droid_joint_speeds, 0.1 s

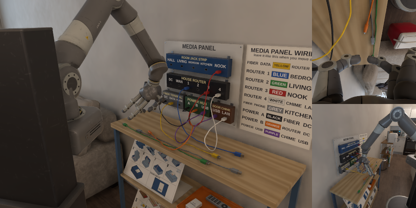R joints 11 42 -13 104 -119 -47 -6, 620 -115 117, 20 29 -94, -76 65 5, 16, tips 0 -20 158, 30 122 159, 0 19 160, -30 124 157. Torso joints 807. Base. Camera -561 -465 582, 92 23 -33, 23 -97 -3

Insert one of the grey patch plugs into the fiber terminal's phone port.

[0.03, 0.04, 0.06, 0.00, -0.15, -0.19, -0.45, 0.89, 0.000, 0.000, 0.000, 0.000, 0.000, 0.000, 0.000, 0.000, 0.000, 0.000, 0.000, 0.000, 0.000, 0.000, 0.000, 0.00]
